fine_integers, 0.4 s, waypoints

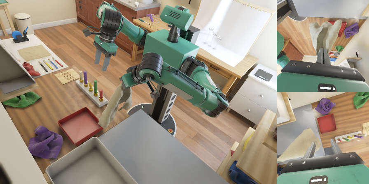R 651 18 1266, 24 -2 -97, -7 -100 1, 53. L 637 183 1248, -6 -55 -83, 99 -14 2, 2. Base. Camera 1036 571 1727, -58 -46 -67, -71 69 14
65098,1846,126600,31023,-1015,3735,5328,63707,18275,124753,20271,17541,-5961,171,0,0,0

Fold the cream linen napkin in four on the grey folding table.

64614,-2886,126814,30664,-4654,2680,5328,63285,17812,125295,22932,15458,-5443,0,0,-9,1
